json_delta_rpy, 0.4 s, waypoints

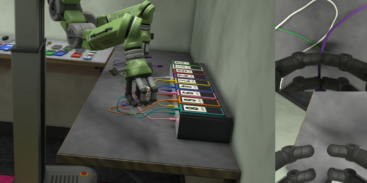R 319 -604 129, 20 -35 -91, -30 86 -40, 15, tips 18 -16 130, 18 16 131, -18 16 131, -18 -15 130. L 427 206 98, 0 2 -100, 9 100 2, 0, tips 18 7 131, 18 -6 131, -18 -7 131, -18 7 131. Base. Camera 144 -1638 523, 14 94 -31, 99 -12 8

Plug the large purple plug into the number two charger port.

{"right": {"position": {"x": -0.7, "y": -0.2, "z": -0.1}, "grip": 0.13, "thumb": {"thumb_x": 0.0, "thumb_y": 0.0, "thumb_z": 0.2}, "index": {"index_x": 0.0, "index_y": -0.1, "index_z": 0.1}, "middle": {"middle_x": 0.0, "middle_y": 0.6, "middle_z": -0.4}, "ring": {"ring_x": 0.0, "ring_y": -0.8, "ring_z": 0.2}}, "left": {"position": {"x": -26.9, "y": -86.2, "z": -26.5}, "rotation": {"roll": -0.2, "pitch": 1.5, "yaw": -2.3}, "thumb": {"thumb_x": 0.0, "thumb_y": -20.9, "thumb_z": -18.0}, "index": {"index_x": 0.0, "index_y": 29.6, "index_z": -27.5}, "middle": {"middle_x": 0.0, "middle_y": 29.5, "middle_z": -25.5}, "ring": {"ring_x": 0.0, "ring_y": -29.4, "ring_z": -25.5}}, "base": {"forward": 0.1, "left": 0.0, "turn_left": 0.0}}
